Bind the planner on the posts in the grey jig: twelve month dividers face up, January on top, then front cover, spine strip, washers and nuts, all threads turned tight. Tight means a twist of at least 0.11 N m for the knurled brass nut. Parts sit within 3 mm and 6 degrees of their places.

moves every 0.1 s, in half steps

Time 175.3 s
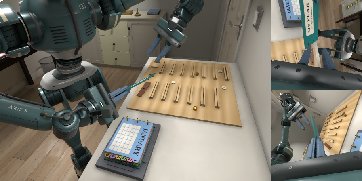C534 R489584371568506573538582457003e384548336 L513573408443582493434459562032e538515485

R466542386532514535500 L467520443497516472500
R468542394530512534500e500502500 L467520443498516471500
R476544409525512530500e512504501 L462528438498516471500
R480544425522510524500 L459536431496518468500
R483546439518508520500 L455548424496522463500
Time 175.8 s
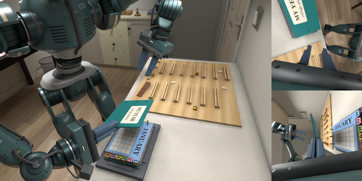C534 R482595345574509566508597478003e384550336 L503579391466594499436478573032e530509464

R486546448514506518500 L456554422498522462500
R490540460511506512500 L456556422498522462500
R491532471509504509500 L459550427495520466500
R495518482506502506500 L467538443497516472500
R497508490 L480524463497510481500
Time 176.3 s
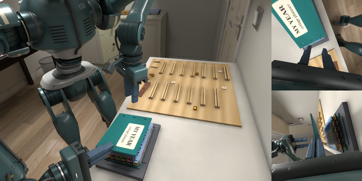C534 R479605335576511564496599487003e389556337 L493592372496600501447497585032e513510440

L492512484
hold
hold
L500500500500500500500
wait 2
R504502507501502502500
